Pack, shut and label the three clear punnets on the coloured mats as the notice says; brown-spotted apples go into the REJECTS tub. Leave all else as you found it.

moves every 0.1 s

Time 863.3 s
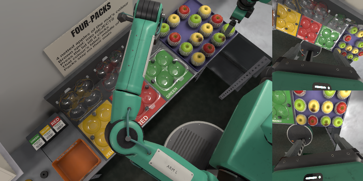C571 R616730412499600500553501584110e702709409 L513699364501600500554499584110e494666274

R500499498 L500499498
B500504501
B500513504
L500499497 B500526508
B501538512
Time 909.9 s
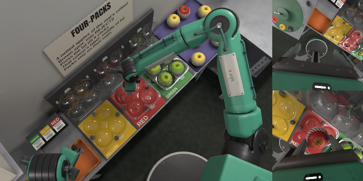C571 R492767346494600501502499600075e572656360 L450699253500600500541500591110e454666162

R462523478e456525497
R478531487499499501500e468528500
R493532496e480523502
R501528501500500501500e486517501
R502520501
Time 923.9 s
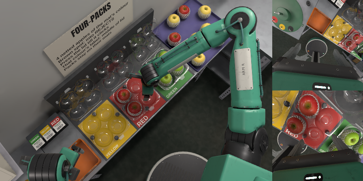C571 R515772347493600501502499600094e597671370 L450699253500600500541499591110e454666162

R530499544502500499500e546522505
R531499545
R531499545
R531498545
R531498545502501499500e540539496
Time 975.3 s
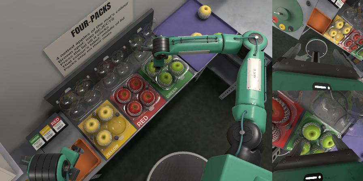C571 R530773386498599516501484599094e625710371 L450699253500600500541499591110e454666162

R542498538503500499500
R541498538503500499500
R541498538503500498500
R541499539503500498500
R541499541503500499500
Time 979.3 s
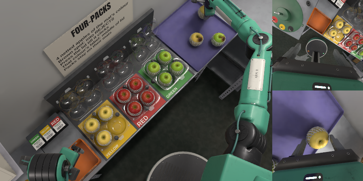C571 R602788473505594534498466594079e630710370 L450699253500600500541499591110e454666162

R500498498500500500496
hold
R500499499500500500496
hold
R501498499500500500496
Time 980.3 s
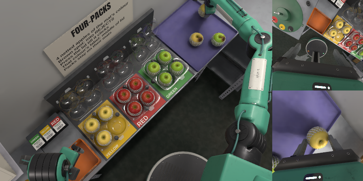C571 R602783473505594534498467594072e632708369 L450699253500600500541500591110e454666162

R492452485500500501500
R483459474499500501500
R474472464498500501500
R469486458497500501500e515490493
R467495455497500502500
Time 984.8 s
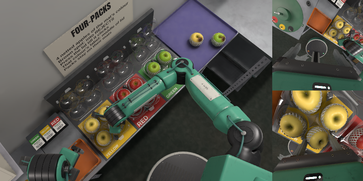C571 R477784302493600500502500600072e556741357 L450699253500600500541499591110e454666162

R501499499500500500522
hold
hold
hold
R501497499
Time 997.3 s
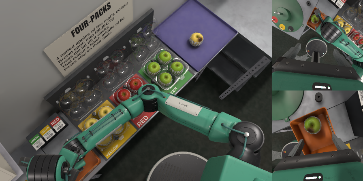C571 R434772261476596486447499585094e518737324 L450699253501600501541499591110e454666162

R540500541501504498500e530504540
R540501542500504498500
R540500541500504498500
R540500541501505498500
R540500541501505498500
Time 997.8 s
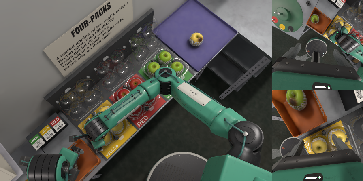C571 R454772283477597489454499589094e536739345 L450699253501600501541499591110e454666162

R540500541501504498500
R540501541501504497500
R539500541501504498500
R539499541500504498500
R540500540500504498500e546491524
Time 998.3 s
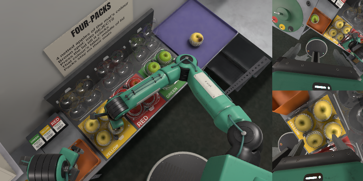C571 R474773306479597491460500592094e559738360 L450699253501600500541499591110e454666162

R539500540501504498500
R540500541501504498500
R539499541501505498500
R539499540501505498500
R539499540501504498500
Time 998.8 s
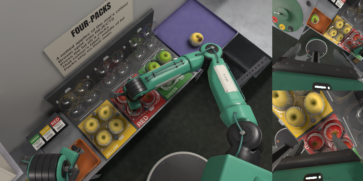C571 R494773328482598495468499595094e585732370 L450699253500600500541499591110e454666162

R540499540501504498500
R539499540501504499500
R539499540501504499500
R539499541501504498500
R540499540501504498500
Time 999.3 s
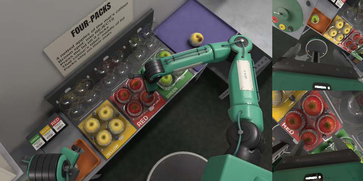C571 R514773349484599497475498597094e612720373 L450699253500600500541499591110e454666162

R539499540501505498500
R540499541501505498500
R539499539501504499500
R540499540501504499500
R540499540501504498500
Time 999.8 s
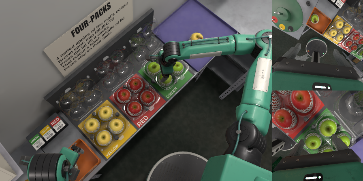C571 R534774371486599500482498598094e633705369 L450699253500600500541499591110e454666162

R540499540501504498500
R539499540501505499500
R540499540502505498500
R540499539502504498500e515487491
R539498539501504498500
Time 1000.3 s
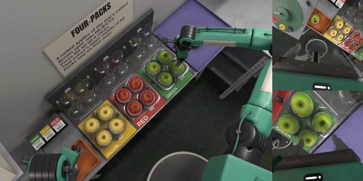C571 R554774393489599503490496599094e645693363 L450699253500600500541499591110e454666162

R540498540501504499500
R540499539501504499500
R540499540501504498500
R539499539501505498500
R539498538502505498500
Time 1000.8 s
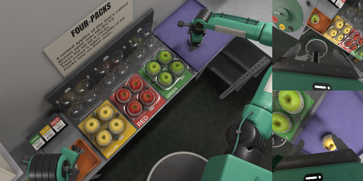C571 R575774415492600505498495600094e650687359 L450699253500600500541499591110e454666162

R537498535502504498500
R530499529501503499500
R521499521501502499500
R512498511
hold
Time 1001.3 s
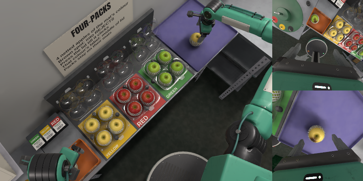C571 R586774427494600506502494600094e650687359 L450699253500600500541499591110e454666162

hold
hold
R501508497500500500496
R501518496
R501523497500500500496
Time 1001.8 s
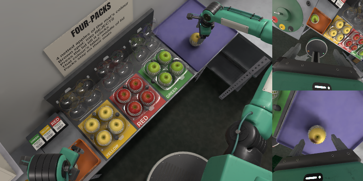C571 R586779426494600506502494600086e650688360 L450699253500600500541499591110e454666162

R501523498
R501520498501500500496
R501516498
R501509498500500500497
hold
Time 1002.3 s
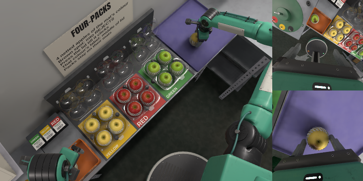C571 R586788426494600506502494600079e647690361 L450699253500600500541499591110e454666162

hold
R500498499500500500496
hold
R500498499500500500496
hold
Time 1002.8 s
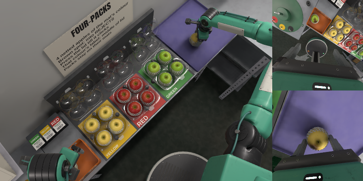C571 R586788426494600506502494600073e647690361 L450699253500600500541499591110e454666162

R500496498
R501484498
R500469497501500500496
R495457492
R488452485500500501500e511493492
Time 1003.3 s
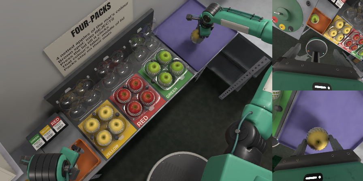C571 R585775424494600507502493600073e650687359 L450699253500600500541499591110e454666162

R477460475499498502500e507496495
R467474466499496502500e503500498
R462488460499495501500e496502503
R460495458498495502500e494506505
R460499456498495502500
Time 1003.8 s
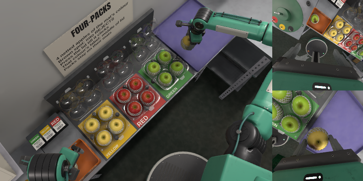C571 R567766406491600504494495600073e652686358 L450700253501600500541499591110e454666162

R460499456499495502500
R460499456499495502500
R460499456499495502500
R460499457499495502500
R460498457499495502500
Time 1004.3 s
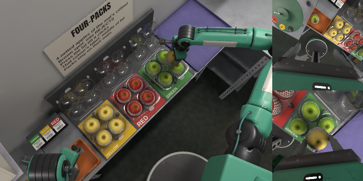C571 R546766383488599502486496599073e645693363 L450699253500600500541499591110e454666162

R460499457498495502500
R460499456499495502500
R460499456499495502500
R461498456499495502500
R460498456499495502500
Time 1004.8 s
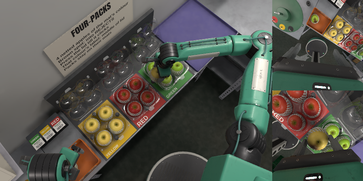C571 R526766361485599499477498597073e630708370 L450699253500600500541500591110e454666162

R460498456499495502500e454531509
R460499456499495502500e452528507
R461499456499495502500
R461499456499495502500
R461499457499496502500
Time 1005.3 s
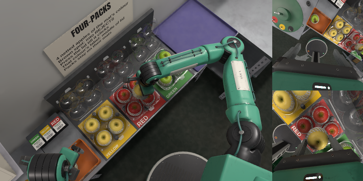C571 R507766340483598496469499595073e605723373 L450699253500600500541500591110e454666162

R461499456499496502500
R461498455499495502500
R461498456499495502500
R461498456499495502500e446514486
R461499456499495502500e446510483
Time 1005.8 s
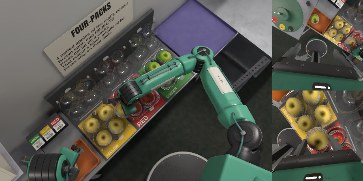C571 R484766316480598492461500592073e576734368 L450699253500600500541499591110e454666162

R461498457499495503500
R462498457499495503500
R462499457499495502500
R461498456500496502500
R462499457500496502500
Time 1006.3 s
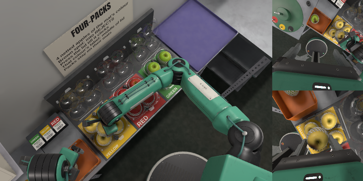C571 R464766293478597489453500588073e550738355 L450699253500600500541499591110e454666162

R462498457499495502500
R462498458499495503500
R461500457499494503500e461498466
R463505459499494503500e465498466
R469517465499496502500e473503469
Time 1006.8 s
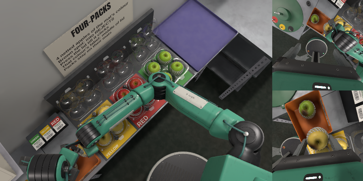C571 R444768271476596484445500583073e529738338 L450699253500600500541499591110e454666162

R477530474
R488536487500499501500
R497534497
R502528502
R503521502
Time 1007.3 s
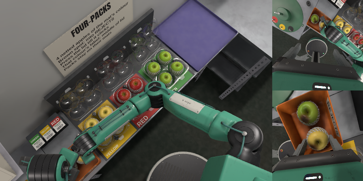C571 R439784265476596484444500583073e526745330 L450699253500600500541499591110e454666162

R502511501
hold
hold
hold
R501500500500500500521
hold
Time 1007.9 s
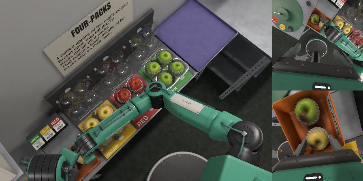C571 R439786265475596484444499583078e527746330 L450699253500600501541499591110e454666162

hold
hold
R501491500
R501479500
R501464500
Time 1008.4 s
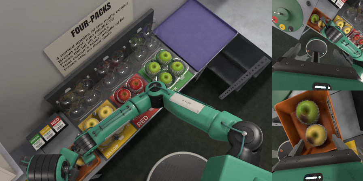C571 R439783265475596484444500583094e526745331 L450699253501600500541499591110e454666162

R501453502
R500452506500503500460
R500460511500507500460
R500471515500512500460
R500479517500516501460e501489507
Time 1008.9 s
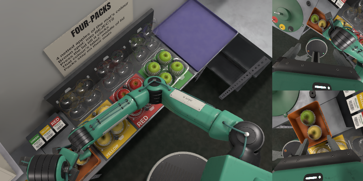C571 R439762270474596486452499588054e524736333 L450699253500600501541499591110e454666162

R501483519500518501460
R500482521500518501460
R500482523500518500469
R500482524500518501500
R501483524500519501500
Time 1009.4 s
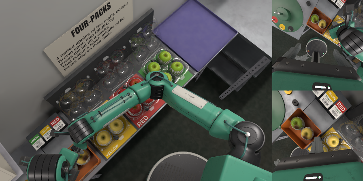C571 R438754281470595495483499598000e525731337 L450699253500600501541499591110e454666162

R501483524500519501500
R500482524500518501500
R500482524500518500500
R501482524500518500500
R501482523500518501500
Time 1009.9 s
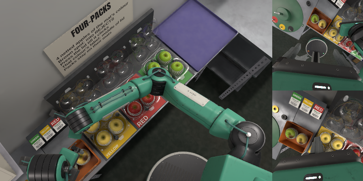C571 R438745294471595505516500599000e526727340 L450699253500600500541499591110e454666162

R501482523500519501500
R502483523501519501500e500485505
R501483523501518501500e501477508
R501483523500518501500e502474509
R501485521500518501500e500475506
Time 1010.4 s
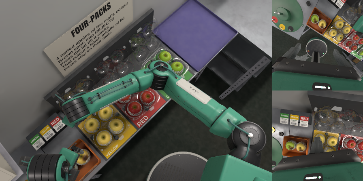C571 R438737305472595514545500589000e527718344 L450699253500600500541499591110e454666162

R501487520500518500500e499480503
R500488520500517500500e500484502
R499488523500516501500e501482503
R495488531500512501500e502480504
R490489542
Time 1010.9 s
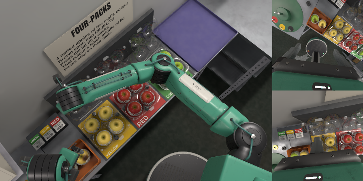C571 R436731319478595522571500570000e528708346 L450699253500600501541499591110e454666162

R487495546
R486503540
R489511529
R494518515
R498522506
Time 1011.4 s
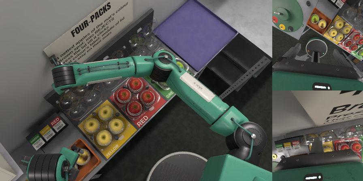C571 R429734337478595522572500569000e529707347 L450699253500600500541499591110e454666162

R500522500
R501517499
hold
hold
hold
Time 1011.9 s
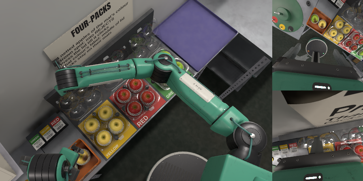C571 R429741338478595522572500569000e530711348 L450699253500600500541499591110e454666162

hold
hold
hold
R508496490
R516492482e505498505
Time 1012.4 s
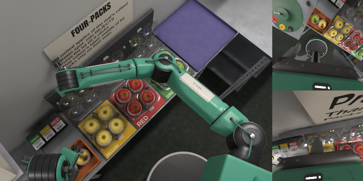C571 R431740335478595522572500570000e530711348 L450699253501600500541499591110e454666162

R522490476
R525491473
R530492467
R535495463e509503507
R536500461e508495507
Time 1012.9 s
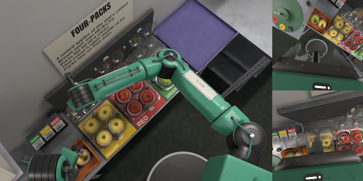C571 R446737320478595522572500570000e535712352 L450699253501600500541499591110e454666162

R537506461e510488509
R537512461498500498500e508491507
R536518462496500497500e506494505
R534525464496500496500e505498504
R532530466496500496500e502507501
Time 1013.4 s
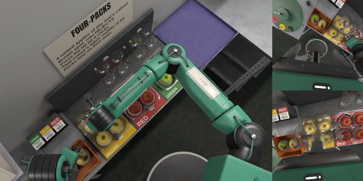C571 R464746301481596519572500570000e540708356 L450699253500600500541499591110e454666162

R529536469496500496500e501519499
R527540472496500496510e501525498
R521536478496500496508e500522497
R515529483496500496524e500519497
R504510493496500497500e499508498
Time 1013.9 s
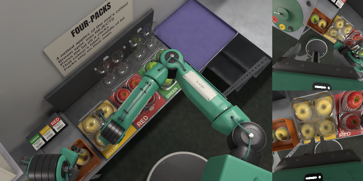C571 R475764289488599512572500570029e540718355 L450699253500600500541499591110e454666162

R495493502496500496540
R492491507494500495526
R493499507493500494524
R494507507494500494500
R495512506495500494500
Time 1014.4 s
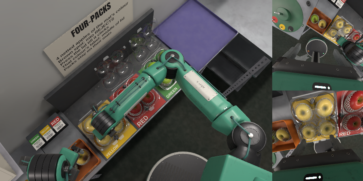C571 R471763293498600502572500570079e540719355 L450699253500600500541499591110e454666162

R497517503
R500518501499500499500
R501515500
R501512500
R501510500
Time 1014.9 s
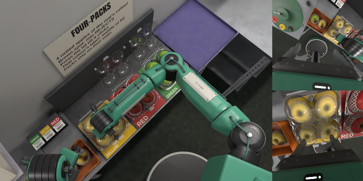C571 R470772293500600500572500570079e541723355 L450699253500600500541499591110e454666162

R501509499
R501511500
R501514500
hold
hold
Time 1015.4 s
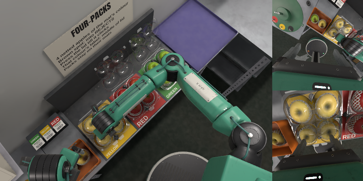C571 R471773293499600499571501570078e542725355 L451699253500600501541499591110e454666162

hold
hold
hold
R500494503501501499516
R500480506502501500460e498486502
R501465518503500502460
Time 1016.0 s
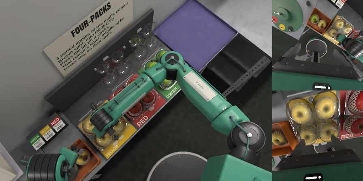C571 R470769295499600500572501570076e542723355 L450700253501600500541499591110e454666162

R505458530504500503460
R507460540505500504460
R507466546505500505460
R506470549505500504460
R506470550506500504479
